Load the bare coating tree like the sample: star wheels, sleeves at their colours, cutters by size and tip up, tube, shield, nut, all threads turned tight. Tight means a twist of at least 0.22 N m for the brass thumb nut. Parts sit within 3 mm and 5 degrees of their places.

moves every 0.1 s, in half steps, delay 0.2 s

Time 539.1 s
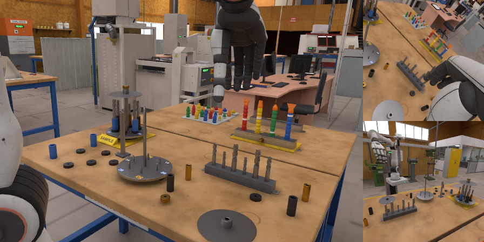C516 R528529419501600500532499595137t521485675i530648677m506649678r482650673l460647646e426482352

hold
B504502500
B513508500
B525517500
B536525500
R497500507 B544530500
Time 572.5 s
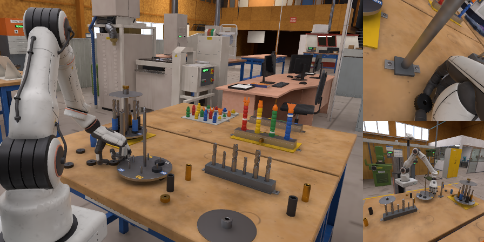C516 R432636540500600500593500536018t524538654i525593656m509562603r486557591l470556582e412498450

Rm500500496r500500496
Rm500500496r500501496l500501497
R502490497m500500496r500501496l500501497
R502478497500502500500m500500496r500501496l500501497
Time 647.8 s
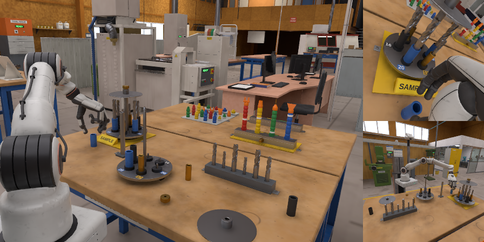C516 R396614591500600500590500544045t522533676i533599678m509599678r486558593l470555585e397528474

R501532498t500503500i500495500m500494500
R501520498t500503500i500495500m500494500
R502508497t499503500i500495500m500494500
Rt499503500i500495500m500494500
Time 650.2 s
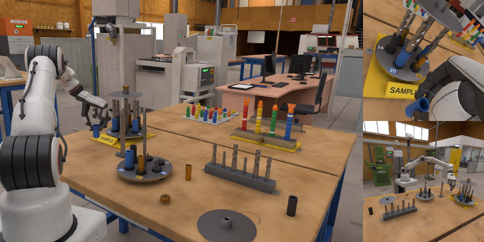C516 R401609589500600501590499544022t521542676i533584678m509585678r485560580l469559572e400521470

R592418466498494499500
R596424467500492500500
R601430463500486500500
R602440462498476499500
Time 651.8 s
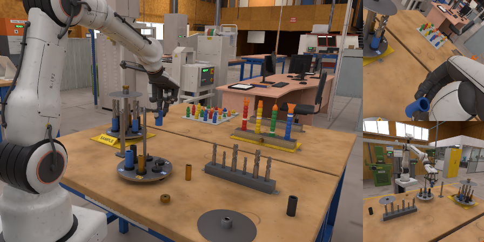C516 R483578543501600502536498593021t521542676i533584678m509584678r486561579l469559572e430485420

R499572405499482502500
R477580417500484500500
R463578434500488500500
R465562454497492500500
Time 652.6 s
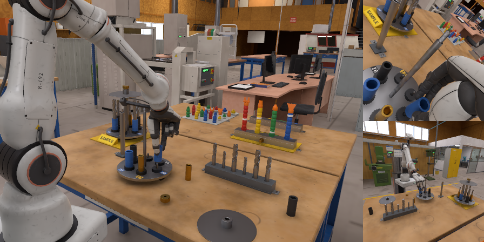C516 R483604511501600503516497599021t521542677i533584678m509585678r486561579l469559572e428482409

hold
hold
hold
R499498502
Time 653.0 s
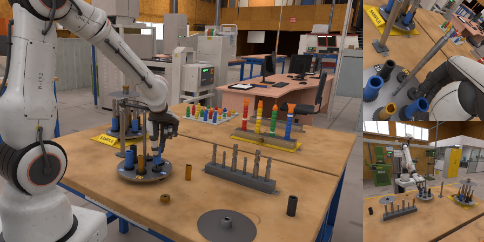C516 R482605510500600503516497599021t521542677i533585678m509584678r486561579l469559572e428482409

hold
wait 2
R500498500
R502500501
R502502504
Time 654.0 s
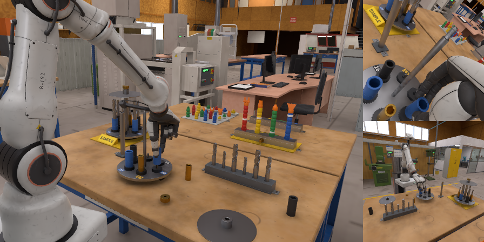C516 R482606512500600502515498599021t521542677i533585678m509584678r486561579l469559572e429483411

R498508499
R498508499
R501508498
R501508498
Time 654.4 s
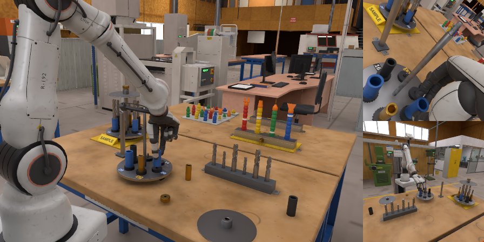C516 R482608512500600502515498599021t521542677i533585678m509584678r486561579l469559572e430483412

R500508497
R498508499
hold
R498496499
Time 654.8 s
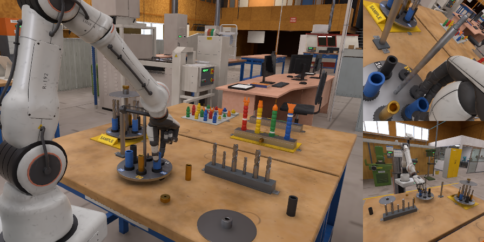C516 R482611511500600502516498599021t521542677i533584678m509584678r486561579l469559572e431483413

hold
hold
hold
hold
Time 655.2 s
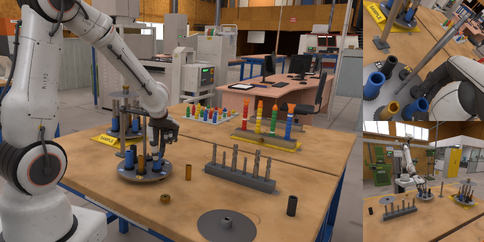C516 R482611511500600502516498599021t521542677i533584678m509584677r486561579l469559572e431483413

hold
Rt501511498i499495499m500494498
Rt500501500i500499500m500499500
Rt500499500i500501500m500501500
R500494500t500499500i500502500m500502500
R501478498t500499499i500502499m500502499
R502464497t500498500i500503500m500502500
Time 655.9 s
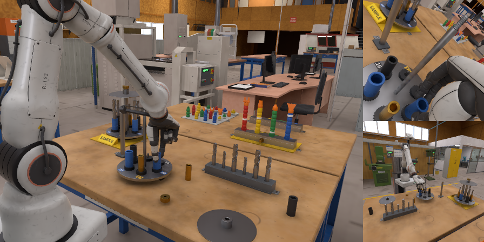C516 R482611511500600502516498599024t521540677i534585678m509585678r486561579l469559572e431483413

R511468493t500493500i500510500m500510500r500499502l500499502
R524482486t501491500i500512500m500513500r500497509l500499505
R555492473500498500500t501496500r500499507l501498505
R582498458r500499504l502497508
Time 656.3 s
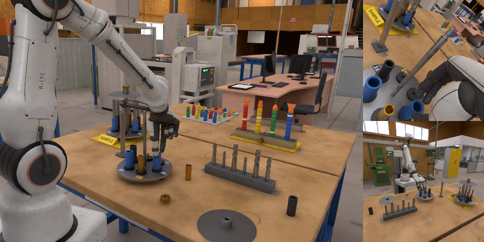C516 R483605511500600503515497599032t521537677i534590678m509589678r486560580l468559573e429483410

R600504449t500502500r500500503l501498506
R608506445l501499505
R608506445500498500500r500500503
R608506445498498499500r500500503l501500502
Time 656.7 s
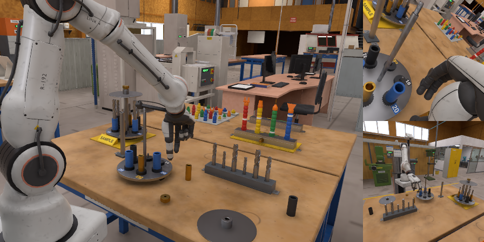C516 R496604504500600503514497599046t522532677i534599678m509600678r486558587l470556580e434484412

R605508446497498500500r500500503
R605508446r500499502
R605508446498498499500r500499502
R608508445
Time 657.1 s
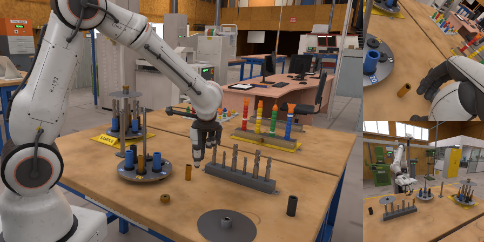C516 R523606491500600503513498599045t522533677i534599678m509600678r486558592l470556584e447487414

R605508446498498499500
R606508444
R605508443498498499500
R606508441497496498500
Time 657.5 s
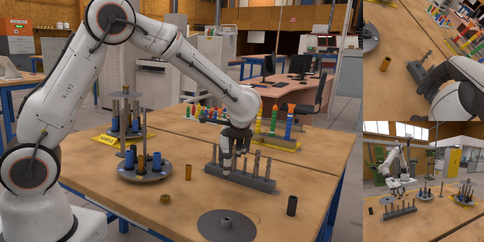C516 R547608479499600502511498599045t522533677i534599678m509600678r486557594l470556585e463495414

R605510443497496498500
R603510442500496497500
R602510440500498497500
R596510444
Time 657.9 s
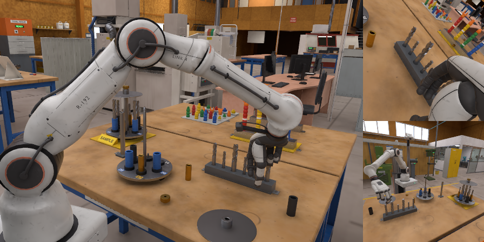C516 R570610466499600500508500600045t522533677i534599678m509600678r486557594l470556585e480507412

R576508456
R551506469
R522500485
hold
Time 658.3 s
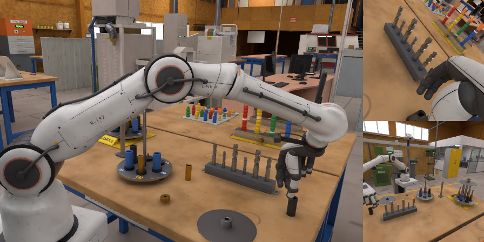C516 R589613455499600500507500600045t522533677i534599678m509600678r486557594l470556585e494524408

R499496502
hold
hold
hold
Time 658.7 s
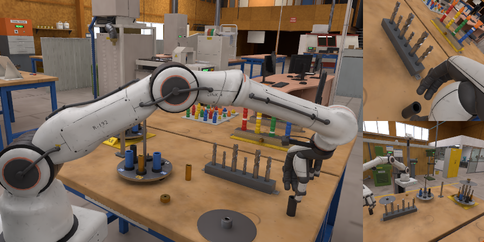C516 R594614452500600500507500600045t522533677i534599678m509600678r486557594l470556585e496527407

hold
R497496500
hold
R497496500
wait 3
R496504499t500506500i500496500m500496500
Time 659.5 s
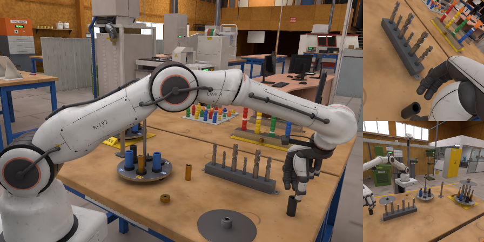C516 R594613452500600500507500600045t522533677i534599678m509600678r486557594l470556585e496527408

R497514498
R497526498t500505500i500496500m500496500
R498534499t500505500i500496500m500496500
R497530500t500505500i500496500m500496500
R497522500t500505500i500495500m500496500
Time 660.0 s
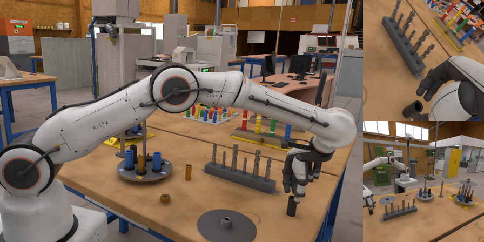C516 R594617452500600500507500600036t522539677i534595678m509596678r486557594l470556585e497528407

Rt500504500i500495500m500496500
Rt499500500i500495500m500496500
Ri500495500m500496500
Ri500495500m500495500
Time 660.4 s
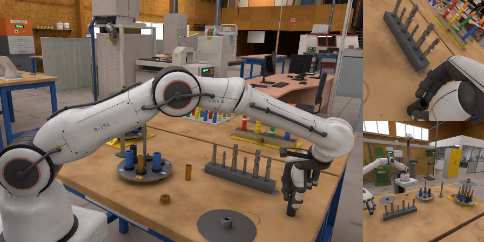C516 R594622452500600500507500600026t522543677i534590678m509591678r486557594l470556585e498529408

Ri499500500m500495500
Ri500501500m500495500
Rt501506498i500497499m500499499
Rt501512497i500494499m500498498r500500496l500500497
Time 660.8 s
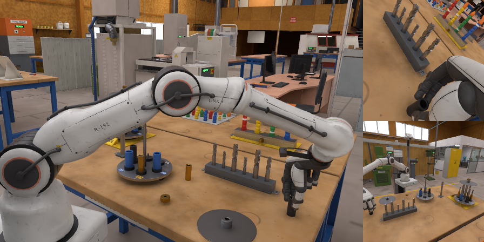C516 R594622452500600500507500600022t521542677i534585678m509585678r486557594l470556585e498529408

R497500498l501500496
Rt501511497i499495498m499496498r500500496
Rt502512497i498494498m499495498r500500496l501501496
Rt502513497i498493498m500494498r500500496
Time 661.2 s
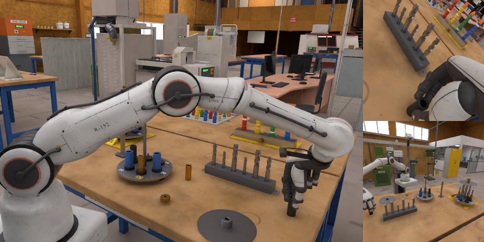C516 R594622452500600500507500600019t521545676i534585678m509585677r486557590l470556582e498529408

Rr500501496l501501497
Rm500495498r500501496l500501497
R497492500r500501496l500501497
R496482502500498500500
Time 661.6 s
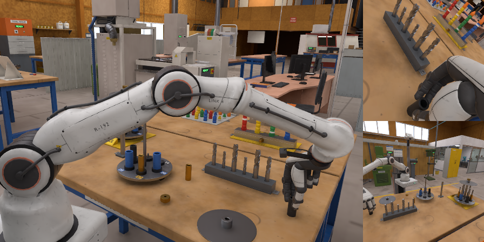C516 R594622452500600500507500600018t521545676i533584678m509585677r486557586l470557578e497529407

R481472511500494500500m500494498r499501497l500501497
R460470524500490500500t502515496i499492497
R433470542500486500500t502517495i499491497m500493497r499502498l500501498
R413472554500484500500t502518495i498490497m499492497l500501499
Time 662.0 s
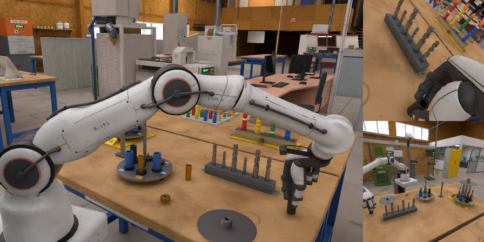C516 R592619453500600500505500600018t521545676i534584678m509585677r486558582l470558574e496527408

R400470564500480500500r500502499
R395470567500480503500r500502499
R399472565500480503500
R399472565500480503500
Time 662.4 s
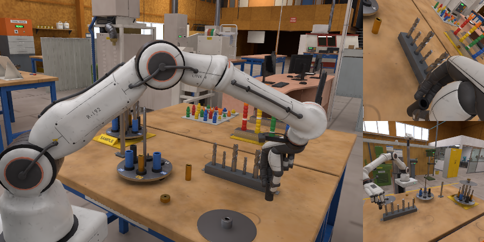C516 R575614464501600500493500600018t521546676i534584678m508585678r486560580l469559572e486514412

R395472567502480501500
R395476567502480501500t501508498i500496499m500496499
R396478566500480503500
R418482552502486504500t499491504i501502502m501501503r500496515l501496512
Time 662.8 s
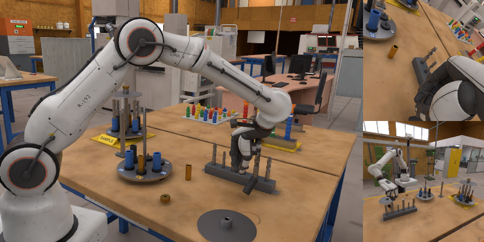C516 R553608479501600501478500598000t522560672i532576676m508577675r486561579l469560572e474503417

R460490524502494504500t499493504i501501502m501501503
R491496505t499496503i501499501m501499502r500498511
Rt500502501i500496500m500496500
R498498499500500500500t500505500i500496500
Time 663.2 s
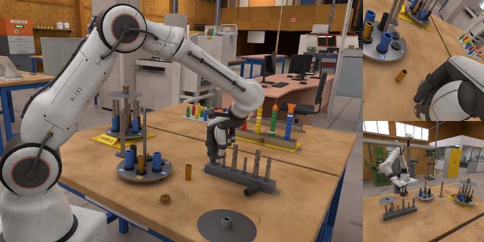C516 R537604490501600501468499595000t522557675i533577677m509577677r486558588l469556579e466498420

Rt500503499i500499500
Rt500500499i500504501m500499499
Rt499484503i500522504m499492490
Rt500467506i496546505m497481465
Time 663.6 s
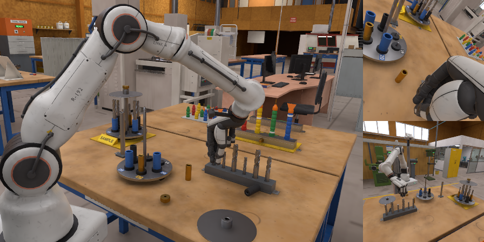C516 R537604490500600501468499595000t522558677i534574678m509574678r486557594l469556584e466498420

Rt501450503i492558500m499486443
Rt502453498i491541496m500497448
Rt501466495i495522495m502506468
Rt499476495i495514496
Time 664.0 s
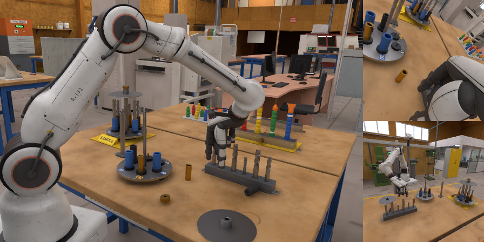C516 R537604490500600501468499595030t521533681i532611684m507557651r486557594l469556584e466498420

Rm501503495
hold
hold
hold
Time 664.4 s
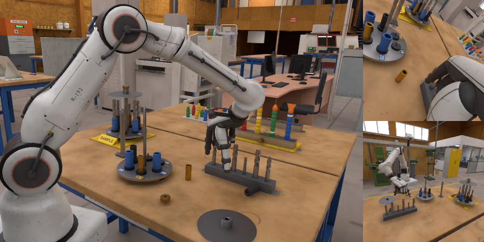C516 R537604490500600501468499595097t521486676i522646677m508561606r486557594l469556584e466498420

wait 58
R498492499500516500500t500506502i500493502
R500486500501534498500t500512502i500486502
R503478502500544497500t500515501i500483501
R509476505500550497500t500511500i500488500
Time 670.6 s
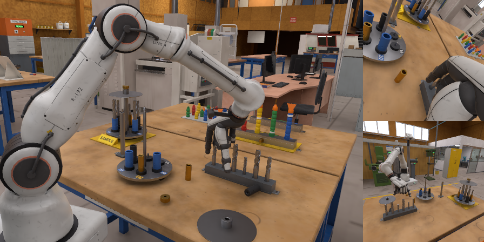C516 R537604490500600501473499596098t521485676i522646677m509562605r486557594l469556584e465497420

R517476508501552498500t500509499i500490499
R521478509501552498500t500510500i500488500
R527478508500552497500t500511500i500487500
R529478508500552497500t500512500i500487493
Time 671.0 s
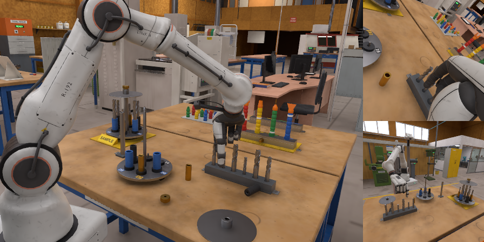C516 R539600491500600501504499600074t521501677i522629678m509562605r486557594l469556584e457492417

R536480503500552497500t500510500i500488487
R541486497500552497500t500509497i501488480
R543488494500550497500t500509491i502490486
R542490490500546497500t501510483i501496493
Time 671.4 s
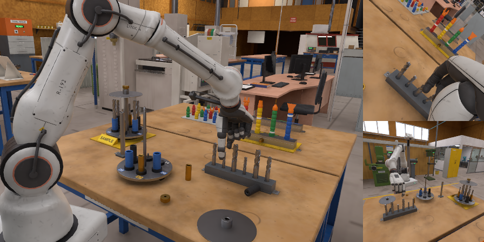C516 R546596492500600500547500588048t521516677i522608670m509562605r486557594l469556584e452489416

R541494484500546497500t501507485i501498499
R538498482498544496500t500504490
R536502480498542496500t501504494
R535504479498542496500t501504496i500499500
